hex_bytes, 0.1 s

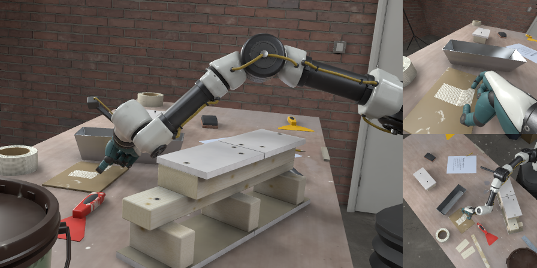R -224 387 1114, -47 88 10, 21 0 98, 26, tips 17 19 107, 17 76 108, 6 45 63, -10 43 56, -22 42 51. Camera 416, 2 24 97, 100 -6 0

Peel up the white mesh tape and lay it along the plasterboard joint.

8348027E0800800800E20800800800800800800800800800800800800800800800
